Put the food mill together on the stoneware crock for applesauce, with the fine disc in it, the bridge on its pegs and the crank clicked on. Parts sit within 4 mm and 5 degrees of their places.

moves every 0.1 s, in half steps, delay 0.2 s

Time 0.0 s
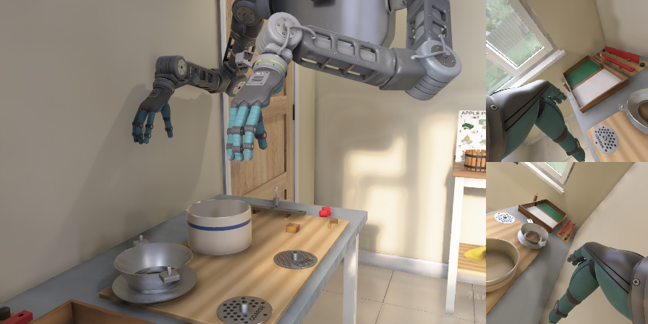C511 R440537548501600500455500411096t515488623i521606624m504606625r487607622e490499651 L504528435500600500545500589096t515512623i521394624m504394625r487393622e602496482

hold
R500504500 L500504500
R500512500e500512500 L500512500e500512500
R500526500e500528500 L500526500e500528500
R500540500e500542500 L500540502e500542500
R500550500e502546500 L500548502e500546500
R500556500e502546500 L500556500e500548502
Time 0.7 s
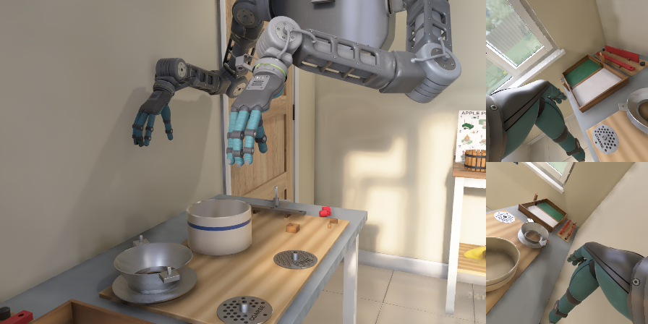C511 R440541548501600500455500411096t515488623i521606624m504606625r487607622e490503650 L504532434500600500545500589096t515512623i521394624m504394625r487393622e602501482

R500552500e502546500 L500552498e500546502
R500544500e500544500 L500546500e500546500
R500546500e500544500 L500546500e500546500
R500544500e500544500 L500544500e500544500
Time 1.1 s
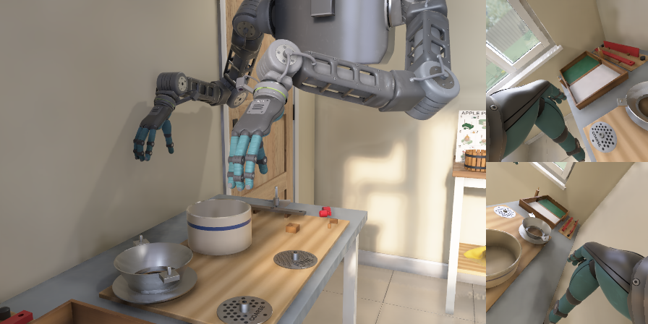C511 R440552548501600500455500411096t515488623i521606624m504606625r487607622e491513650 L504542435500600500545500589096t515512623i521394624m504394625r487393622e602510482

R500544500e500544500 L500544500e500544500
R500542500e500544500 L500542500e500544500
R500544500e500544500 L500544500e500544500
R500542500e500544500 L500542500e500544500
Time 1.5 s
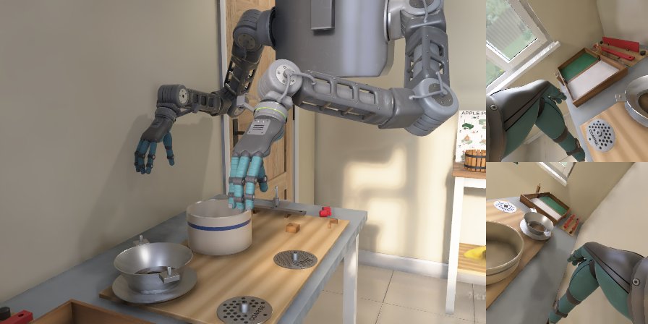C511 R440560548501600500455500411096t515488623i521606624m504606625r487607622e491522650 L504551435500600500545500589096t515512623i521394624m504394625r487393622e602519482

R500542500e500544500 L500542500e500544500
R500544500e500544500 L500544500e500544500
R500544500e500544500 L500544500e500544500
R500542500e500544500 L500542500e500542498
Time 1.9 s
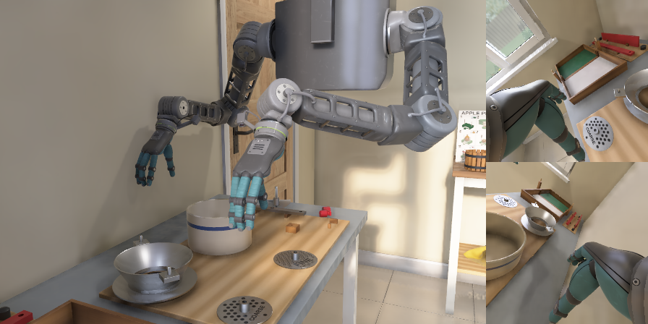C511 R440569548501600500455500411096t515488623i521606624m504606625r487607622e491531650 L504560435500600500545500589096t515512623i521394624m504394625r487393622e602528482

R500532500e498542502 L500532500e498540498
R500520500e496532501 L500520500e498530498
hold
hold
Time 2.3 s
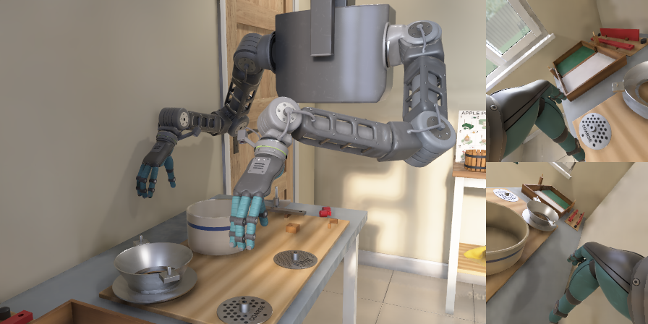C511 R441577549501600500455500411096t515488623i521606624m504606625r487607622e490539651 L504568435500600500545500589096t515512623i521394624m504394625r487393622e602536482

hold
hold
hold
hold
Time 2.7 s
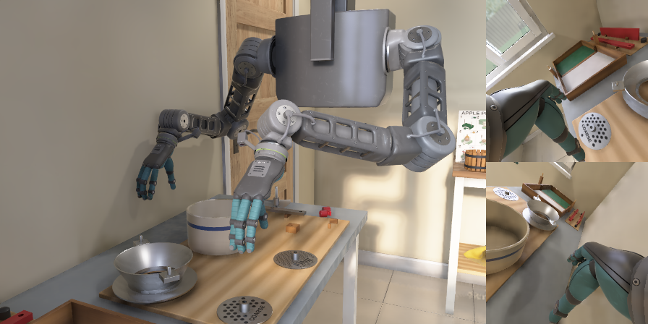C511 R440577548501600500455500411096t515488623i521606624m504606625r487607622e490539651 L504568435500600500545500589096t515512623i521394624m504394625r487393622e602536482

hold
Li501500500m501500500r500516501
Li502500500r500543492
Li502500500m502500500r502562465
Lr503547448
hold
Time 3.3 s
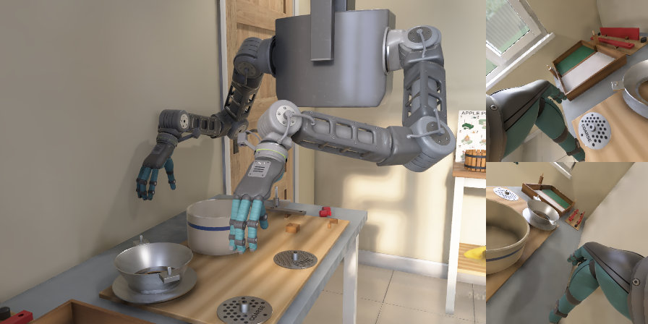C511 R440577548501600500455500411096t515488623i521606624m504606625r487607622e490539651 L504568435500600500545500589096t515512623i523395624m505394625r487427618e602536482

Lr501503481
Lr500499492
Lt500497501i500504501m500504500
L495500505500506502500t500488501i500515501m500512500
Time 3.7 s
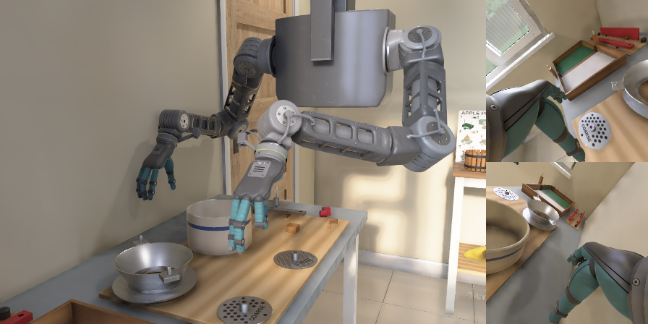C511 R440577548501600500455500411096t515488623i521606624m504606625r487607622e490539651 L504568435500600500545500589096t515512623i523394624m506394625r490461570e602536482

L490500510497514505500m500512500
L482500519496524509500t500488500i501511500m500512500
L477502522494530511500t500489500i501511500m500512500
L474502525493534513500t500487500i500512500m500512500
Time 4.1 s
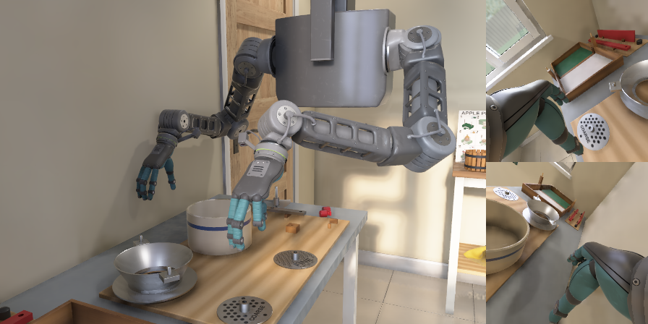C511 R440577548501600500455500411096t515488623i521606624m504606625r487607622e490539651 L501568436496600498553503585076t515499624i523410625m506407625r490460566e603537482

L473502525493536515500t500487500i500511500m500512500
L473502525493536515500t500489500i500512500m500512500
L473504525493536515500t500490500i500512500m500512500
L471508525495536515500t500491500i500506500m500512500
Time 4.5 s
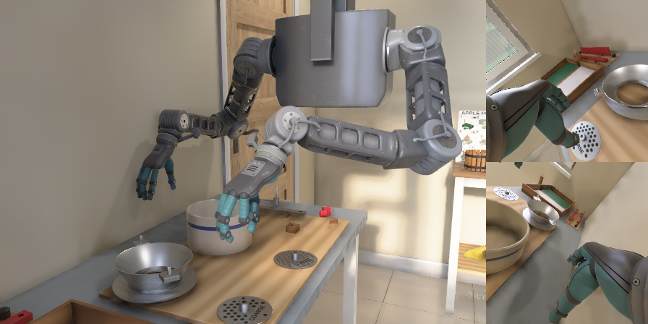C511 R440577548501600500455500411096t515488623i521606624m504606625r487607622e490539651 L496568441487599496569512571049t515486624i524423626m506421625r490460566e607539483

L471510525495536515500t500490500i500506500m500505500
L471512523493536515500t500497500m500504500
L473512521493538515500t500496500
L473514521493538515500t500494499i499504499m500505499
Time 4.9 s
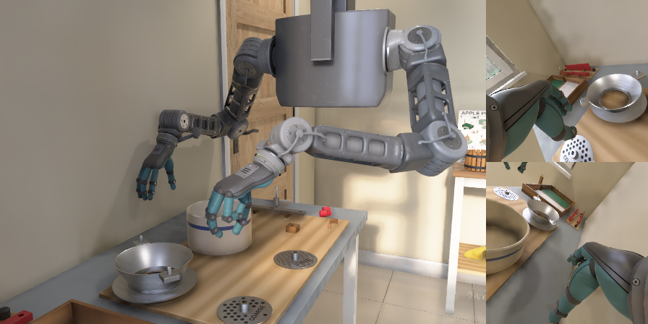C511 R440577548501600500455500411096t515488623i521606624m504606625r487607622e490539651 L489570447475597496584524548026t515474625i524434626m506433625r490460566e610539482

L474516519493536515500t500498500i500500499m500501500
L474522519495536513500i500499500
L474524517495536513500e489478482
L477526514493536515500
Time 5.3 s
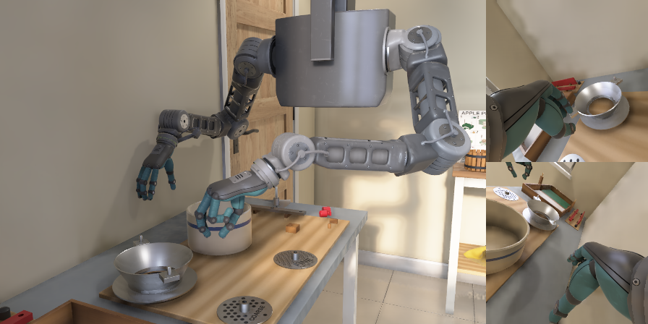C511 R440577548501600500455500411096t515488623i521606624m504606625r487607622e490539651 L484572451466594499590533527020t515471624i524436625m506436625r490460566e610537480

L479528512493536515500
L482532511493536513500
L480530508493536513500
L484528507495530513500
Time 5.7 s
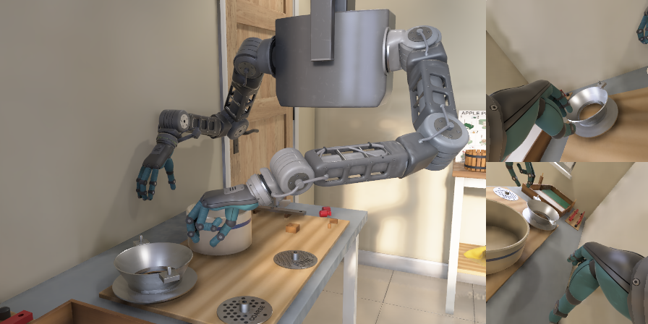C511 R440577548501600500455500411096t515488623i521606624m504606625r487607622e490539651 L479579454457590505590543500022t515472624i524435625m506435625r490460566e605535479

L489524506496524511500
L495516503496516507500
hold
hold
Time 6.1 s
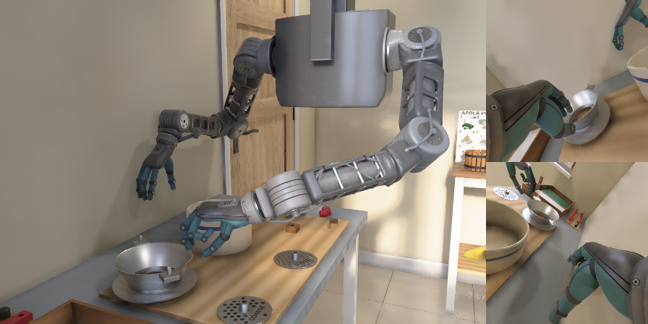C511 R440577549501600500455500411096t515488623i521606624m504606625r487607622e490539651 L476583455452587510585550483022t515472624i524435625m506435625r490460566e597537484

hold
hold
L489514504
L476530507
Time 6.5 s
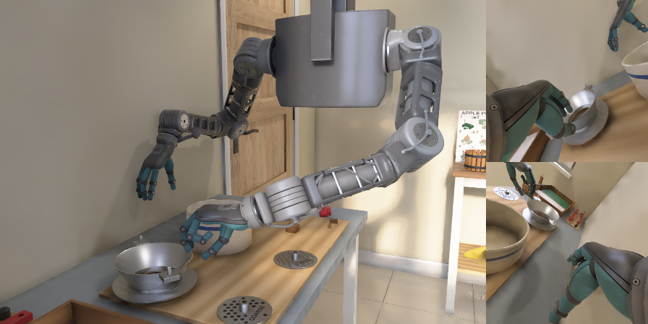C511 R440577548501600500455500411096t515488623i521606624m504606625r487607622e490539651 L476583455451587510585550482022t515472624i524435625m506435625r490460566e597537484

L469542510
L472542509
L479536504
L485526503e468486508
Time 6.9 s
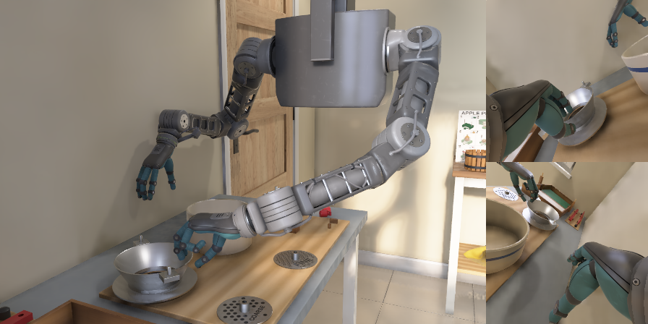C511 R440577548501600500455500411096t515488623i521606624m504606625r487607622e490539651 L471591457451587511585550482022t515472624i524435625m506435625r490460566e588537488

L492514500
hold
hold
Lt500495500i500505500m500505500
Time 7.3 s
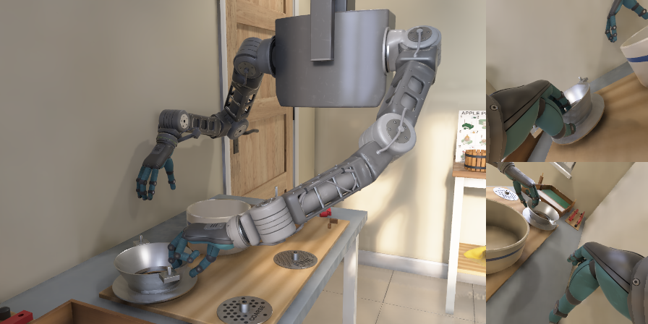C511 R440577548501600500455500411096t515488623i521606624m504606625r487607622e490539651 L469594457451587510585550482022t515472624i524435625m506435625r490460566e583535489

hold
Lt500495500i500506500m500505500
Lt500495500i500506500m500505500
Lt500495500i500506500m500505500
Lt500495500i500506500m500506500
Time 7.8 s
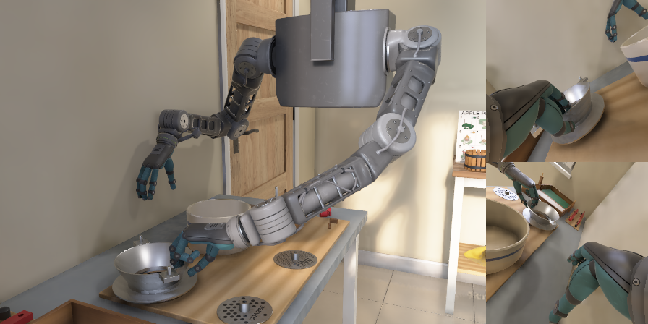C511 R440577548501600500455500411096t515488623i521606624m504606625r487607622e490539651 L469594457451587510585550482011t515467625i524440626m506440626r490460566e583535489

Lt500495500i500506500m500506500
Lt500495500
Lt501490496i498506497m500505497
Lt504468483i495516491m499515490r500500498
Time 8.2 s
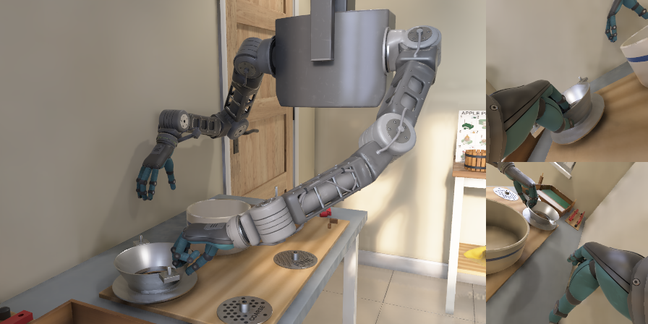C511 R440577548501600500455500411096t515488623i521606624m504606625r487607622e490539651 L469594457451587510585550482001t515462625i524447626m506446626r490460566e584535489

Lt508453467i493525485m498524483r500500497
Lt510450461i495528483m498526481r500500497
Lr500500497
L500488500501498506500t509451462i494527484r500500497
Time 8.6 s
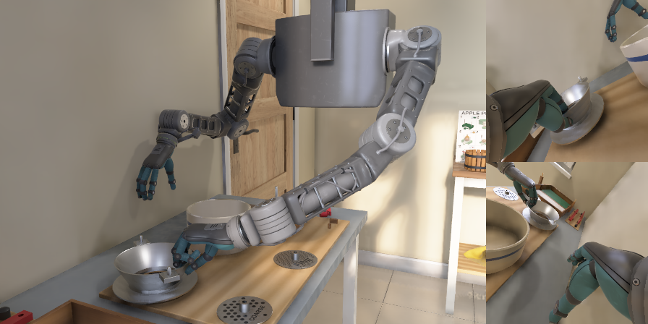C511 R440577548501600500455500411096t515488623i521606624m504606625r487607622e490539651 L469594457451587510585550482000t516459624i522449625m506448625r490460563e584535489

L502478500503498515500r500500497e519510496
L504470501507500526500r500500497e520514502
L504460499508502532500
L504440501505512526500t507453463r500499497
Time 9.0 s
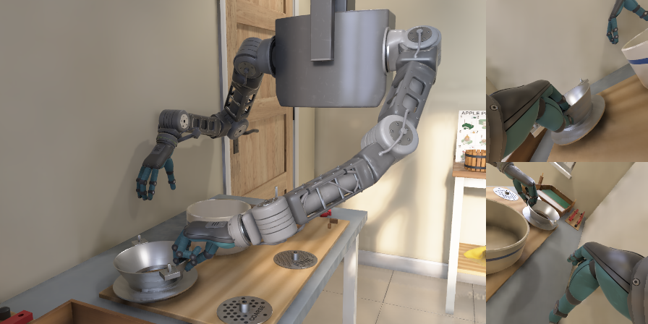C511 R440577549501600500455500411096t515488623i521606624m504606625r487607622e490539651 L469591457446583511582555483000t516458623i523448625m506447625r490460560e586536489

L503420505504526513500
L506408511501536504500
L510412522502538502500t507454465m497527480r500499499
L518422540502538502500
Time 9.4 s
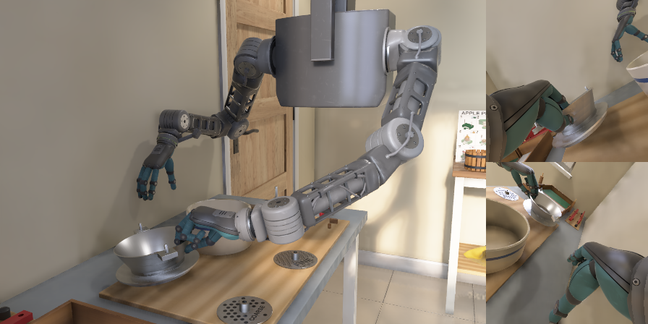C511 R441577549501600500455500411096t515488623i521606624m504606625r487607622e490539651 L470578458437575521571567477000t517457623i523447625m506447625r490459557e587534486

L520428551502538500500e509478477
L525442560502538500500e512484480
L527452567502540500500
L532472576502540502500
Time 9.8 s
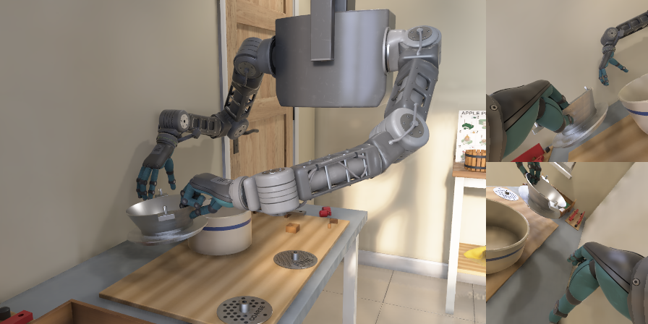C511 R440577549501600500455500411096t515488623i521606624m504606625r487607622e490539651 L474563467445575537563566459000t517458623i523447625m506447625r490458556e589530482

L533484580502540502500
L534496582502538500500
L532500582502538500500
L531504578502538500500e494506507
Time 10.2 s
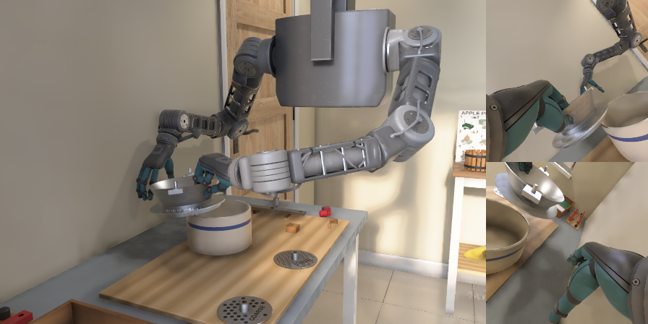C511 R440577548501600500455500411096t515488623i521606624m504606625r487607622e490539651 L481558483456575550549567444000t517458623i523447625m506447625r490458556e590531482

L530508573504536501500e490504508
L523510556502528500500e490502508
L516510540502520500500t506454465r500499500e488502510
L508508520502512500500e491502506
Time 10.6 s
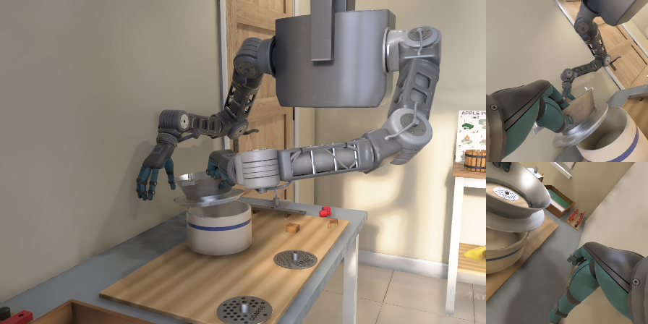C511 R440577548501600500455500411096t515488623i521606624m504606625r487607622e490539651 L488560498471574560534567434000t517457623i523447625m506447625r490458556e589532483

hold
hold
hold
hold
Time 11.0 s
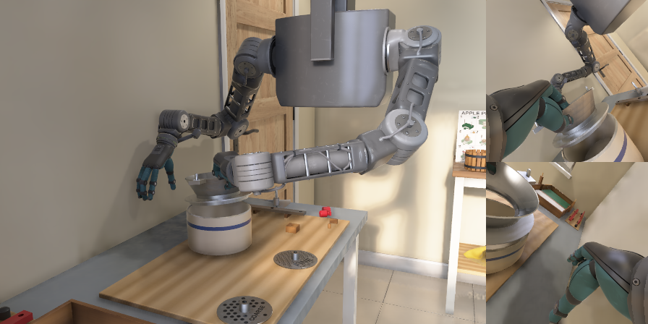C511 R440577548501600500455500411096t515488623i521606624m504606625r487607622e490539651 L490561502475574562529567431000t516457623i523447625m506447625r490457556e588532484

L498500500502500502500
L498502500502502502500t505454466m497528479
L498506498502502502500
L498506498502504502500
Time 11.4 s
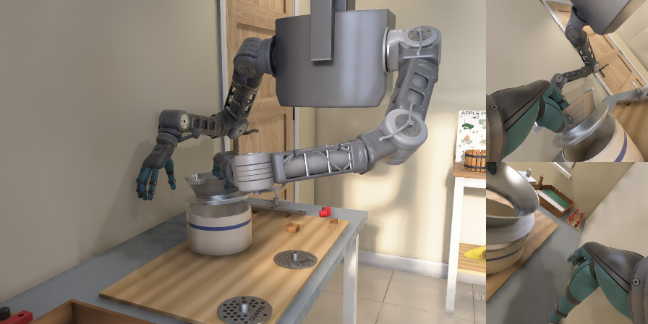C511 R440577548501600500455500411096t515488623i521606624m504606625r487607622e490539651 L490562502475574562528567431000t516458623i523447625m506447625r490457556e587532484

L500508498499504504500
L500506498499504504500
L500508498
L498508500
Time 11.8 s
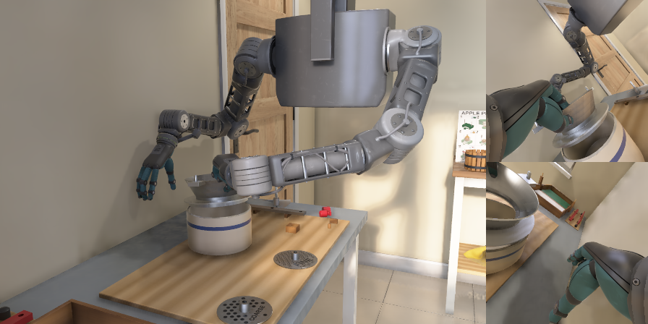C511 R440577548501600500455500411096t515488623i521606624m504606625r487607622e490539651 L490563502475574562525567430000t516458623i523447625m506447625r490457556e586532485

L498510502
L500510502
L499508504
L497506505504500501500
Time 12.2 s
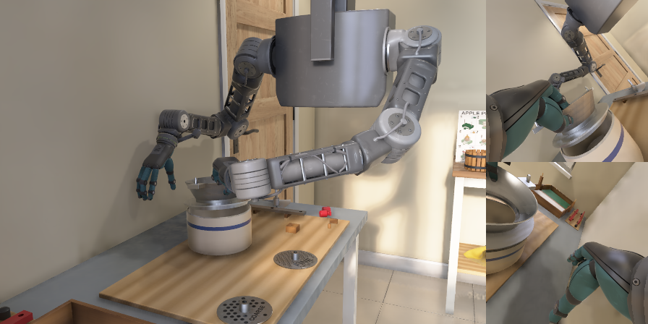C511 R440577548501600500455500411096t515488623i521606624m504606625r487607622e490539651 L489565502475574562525567430000t516458623i523447625m506447625r490457556e585532486

L497506505505500503500
L500508500507500504500e493498503
L500512498509500504500e492494500
L500512498509500504500e489494502
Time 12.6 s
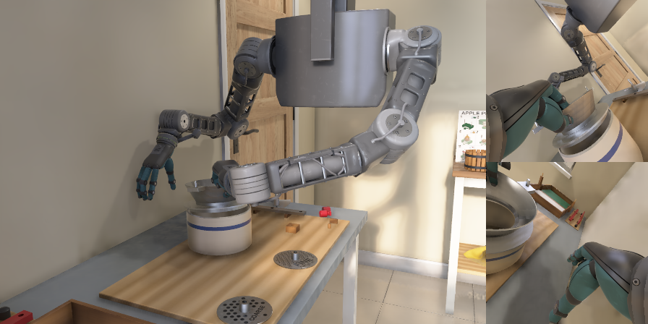C511 R440577548501600500455500411096t515488623i521606624m504606625r487607622e490539651 L489567503474573564524569431000t516458623i523447625m506447625r490457556e584532487

L501512496509500504500t505455467e489496504
L501510496507500504500e489494504
L501510494505500503500e489494502
L501510494505500503500e487494504
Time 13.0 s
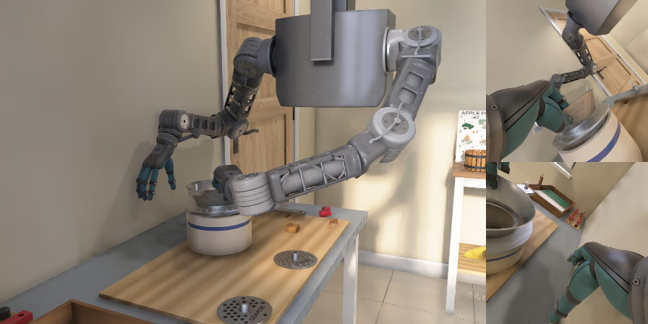C511 R441577548501600500455500411096t515488623i521606624m504606625r487607622e490539651 L489569502473568568523573435000t516458623i523447625m506447625r490457556e582531487

R500500500 L501512494505500503500e484494507
L501512496507500504500e484494509
Le489496506
L500502498
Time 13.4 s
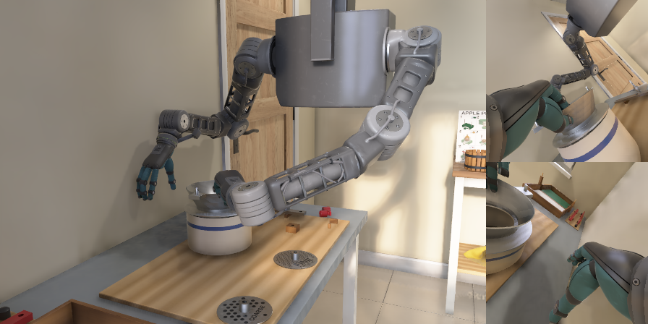C511 R440577548501600500455500411096t515488623i521606624m504606625r487607622e490539651 L490572501472566570521575438000t516458623i523447625m506447625r490457556e579530488

hold
hold
L502502500500500500500t501466480i495520490m498521486
Lt500489496i499506498m499507497
Lt500501500i500499500m500499500
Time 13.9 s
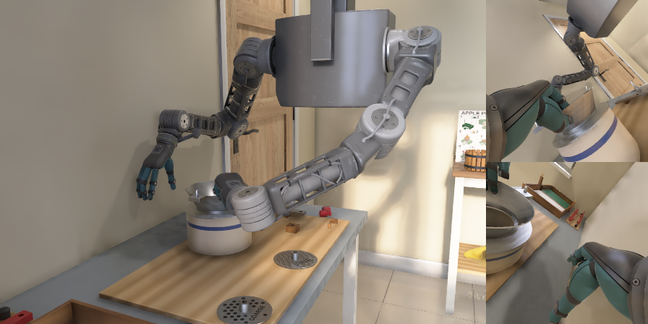C511 R440577548501600500455500411096t515488623i521606624m504606625r487607622e490539651 L490572501472565571521576439000t516458623i523447625m506447625r490457556e578530488

Lt500503500i500497500m500497500
Lt500505500i500495499m500495499
Lt499509501i500493499m500493499r500502504
Lt499507501r500503506
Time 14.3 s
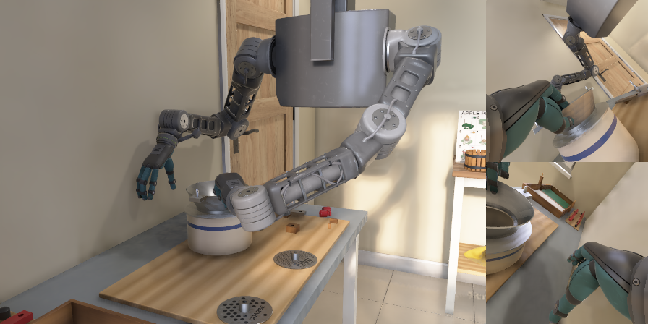C511 R440577548501600500455500411096t515488623i521606624m504606625r487607622e490539651 L490572501472565571521576439002t516460623i524444626m506444626r490457556e578530488

Lt499504501i500497500m500498500r500503507
L500496498t500506500i500495500m500495500r500501506
L502480488
L509462477498500500500t500504500e522486472
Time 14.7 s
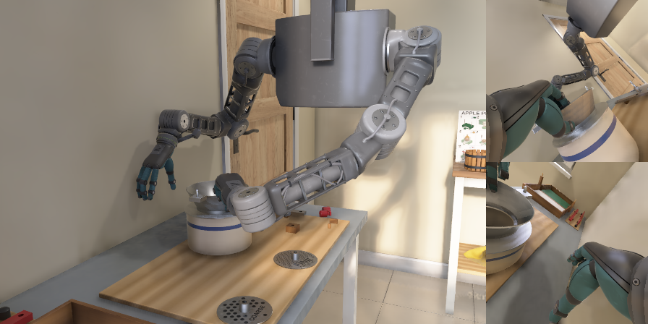C511 R440577548501600500455500411096t515488623i521606624m504606625r487607622e490539651 L490572501472565571521576439017t515469624i524437625m506437625r490460564e578530488

L517448469495498497500e543488460
L527448467487496493500r500500501
L546458475480494488500
L565474482475492485500t500502500i500498500m500498500
